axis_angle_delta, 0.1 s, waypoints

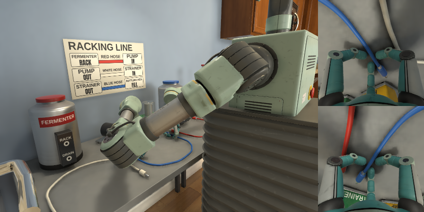R 490 -26 -2, 0 0 -100, -6 100 0, 23, tips 0 -21 131, 16 10 131, -16 9 131. L 473 253 -2, 0 0 -100, -6 100 0, 23, tips 0 21 131, 17 -10 131, -17 -10 131. Base. Camera -141 667 410, 71 -67 -24, -69 -72 -4

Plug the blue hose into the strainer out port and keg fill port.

right position: 0.0 0.0 -0.3; rotation: 0.54 -0.06 0.84 0.6; gripper: 3.1; thumb: 0.0 -0.1 0.1; index: 0.4 0.2 0.2; middle: -0.5 0.3 0.2
left position: 0.0 0.0 -0.2; rotation: 0.20 -0.19 0.96 0.4; gripper: 3.0; thumb: 0.0 0.2 0.2; index: 0.4 -0.2 0.2; middle: -0.4 -0.3 0.2
base: -0.1 0.0 0.0
